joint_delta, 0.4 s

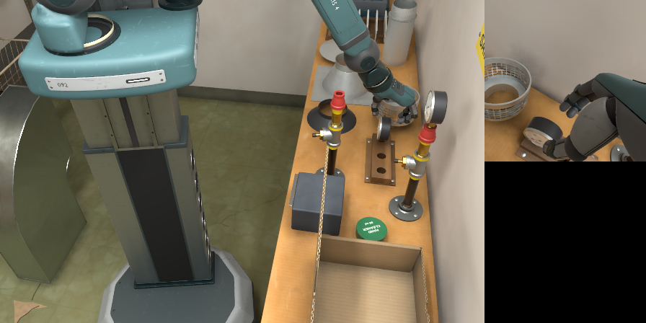R joints -98 75 74 -3 30, -67 651 124, -30 -4 -95, 26 96 -12, 48, tips 15 15 124, 21 78 125, 4 78 125. Torso joints 903. Base. Camera 832 285 862, -72 -1 -70, 4 100 -5

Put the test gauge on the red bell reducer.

R499512493493510501t500500500i500500500m500500500 B500500500
